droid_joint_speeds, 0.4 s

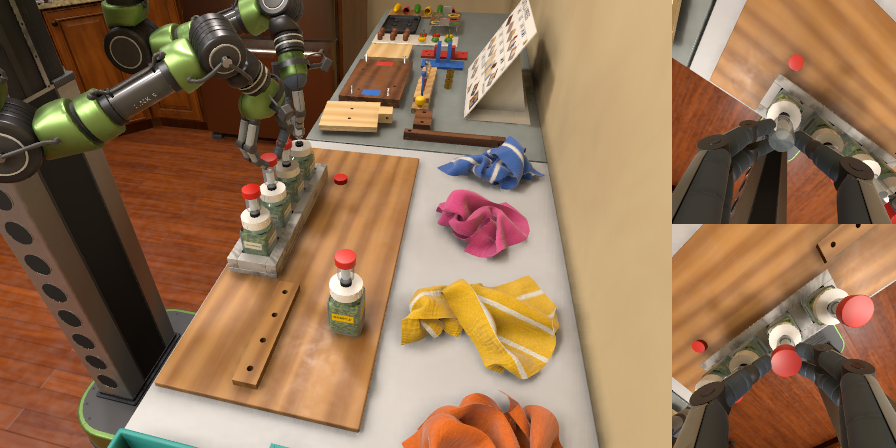R joints -34 -2 114 16 -76 156, 407 38 198, -1 -1 -100, -50 -86 2, 24, tips 0 -20 145, 12 20 146, -12 21 146. L joints 9 -12 122 35 -94 118, 405 214 189, -2 3 -100, 50 -87 -4, 17, tips 0 17 145, 12 -17 146, -12 -16 146. Torso joints 825. Base. Camera 740 -679 650, -21 75 -63, 97 25 -3

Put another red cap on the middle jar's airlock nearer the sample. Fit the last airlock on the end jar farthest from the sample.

[0.00, -0.01, -0.08, 0.01, 0.08, -0.02, 0.93, 0.000, 0.000, 0.000, 0.000, 0.000, 0.000, 0.000, 0.000, 0.000, 0.00, -0.01, -0.09, 0.00, 0.08, -0.06, 0.99, 0.000, 0.000, 0.000, 0.000, 0.000, 0.000, 0.000, 0.000, 0.000, 0.000, 0.000, 0.000, 0.000]
